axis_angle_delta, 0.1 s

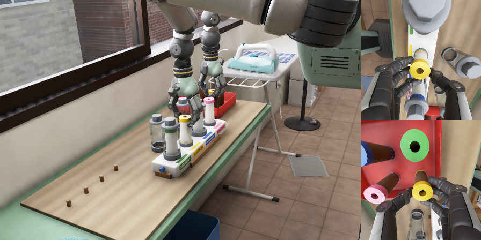R 559 -314 924, 0 1 -100, -100 3 0, 31, tips 0 -22 144, 23 23 147, 0 27 147, -23 3 140. L 492 33 960, -3 3 -100, 100 0 -3, 28, tips 0 21 144, 23 -24 147, 0 -25 147, -23 -3 140. Base. Camera -44 979 1424, 47 -79 -39, -87 -49 -6

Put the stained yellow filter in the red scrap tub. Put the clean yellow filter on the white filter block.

right position: 0.0 0.0 0.0; rotation: 0.06 0.05 -1.00 1.0; gripper: 3.2; thumb: 0.0 -0.1 -0.1; index: 0.0 0.2 0.0; middle: 0.0 0.2 0.0; ring: 0.0 0.3 0.0
left position: 0.0 0.0 0.2; rotation: -0.95 0.31 -0.06 0.1; gripper: 3.1; thumb: 0.0 0.2 0.0; index: 0.0 -0.2 0.0; middle: 0.0 -0.2 0.0; ring: 0.0 -0.3 0.0
base: 0.0 0.0 0.0
